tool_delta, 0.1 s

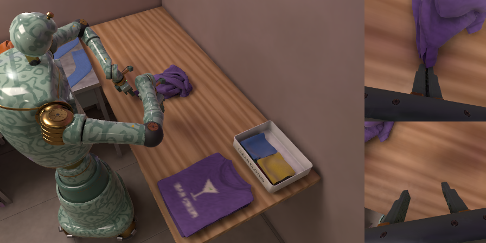R -161 1049 969, 12 98 19, 88 -1 -48, 60. L -318 1142 1174, 32 93 20, 53 0 -85, 2. Base. Camera 1984, -3 77 64, 100 3 0

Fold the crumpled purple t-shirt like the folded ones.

R499500500500500500500 L498500500500501501498 B500500500
